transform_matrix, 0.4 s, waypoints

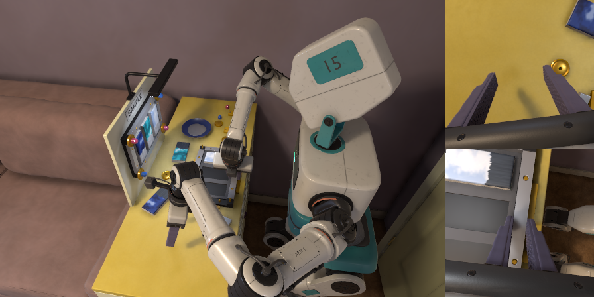R 348 -35 34, 2 -41 -91, -100 -3 0, 21. L 491 258 82, 24 6 -97, 22 -98 0, 75. Base. Camera 241 694 884, 15 -71 -69, -98 -20 0
right matrix: 0.028 -0.999 0.017 0.348 -0.914 -0.033 -0.405 -0.035 0.405 -0.005 -0.914 0.034; gripper: 0.021
left matrix: 0.945 0.217 0.245 0.491 0.209 -0.976 0.058 0.258 0.251 -0.004 -0.968 0.082; gripper: 0.075
base: 0.000 0.000 0.000

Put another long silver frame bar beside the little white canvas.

right matrix: 0.027 -0.999 0.017 0.348 -0.913 -0.032 -0.406 -0.035 0.407 -0.005 -0.914 0.034; gripper: 0.061
left matrix: 0.945 0.217 0.244 0.491 0.209 -0.976 0.058 0.257 0.251 -0.004 -0.968 0.082
